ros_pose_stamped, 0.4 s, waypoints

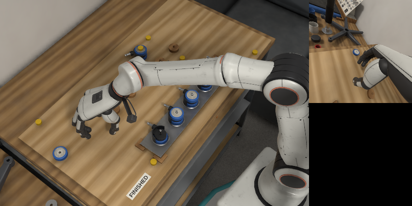R 598 299 94, -1 -1 -100, 69 72 -2, 59, tips 21 26 177, 34 107 178, 9 107 178, -14 57 93, -30 55 85. Base. Camera 5 650 1190, 40 -41 -82, -72 -69 -1
pose: {position: {x: 0.5982, y: 0.2994, z: 0.0941}, orientation: {x: -0.372, y: -0.928, z: 0.007, w: 0.003}}
gripper: {position: 0.0590}
thumb: {thumb_x: 0.0213, thumb_y: 0.0263, thumb_z: 0.1766}
index: {index_x: 0.0339, index_y: 0.1067, index_z: 0.1781}
middle: {middle_x: 0.0090, middle_y: 0.1065, middle_z: 0.1781}
ring: {ring_x: -0.0137, ring_y: 0.0574, ring_z: 0.0934}
little: {little_x: -0.0304, little_y: 0.0553, little_z: 0.0846}
base: {forward: 0.0000, left: 0.0000, turn_left: 0.000}

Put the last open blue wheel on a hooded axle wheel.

pose: {position: {x: 0.6660, y: 0.4275, z: 0.0723}, orientation: {x: -0.379, y: -0.926, z: 0.001, w: 0.000}}
gripper: {position: 0.0591}
thumb: {thumb_x: 0.0213, thumb_y: 0.0264, thumb_z: 0.1766}
ring: {ring_x: -0.0138, ring_y: 0.0575, ring_z: 0.0929}
little: {little_x: -0.0297, little_y: 0.0554, little_z: 0.0839}
